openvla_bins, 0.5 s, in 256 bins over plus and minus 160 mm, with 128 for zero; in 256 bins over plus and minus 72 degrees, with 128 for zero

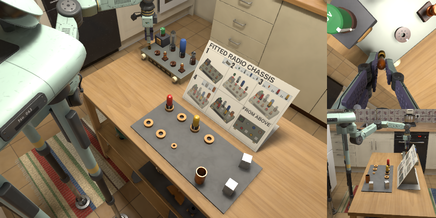R -79 -381 1337, 0 63 77, -4 77 -63, 14. Base. Camera 908, 0 -63 -77

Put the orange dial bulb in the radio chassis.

127 131 131 128 128 128 26 128 128 128
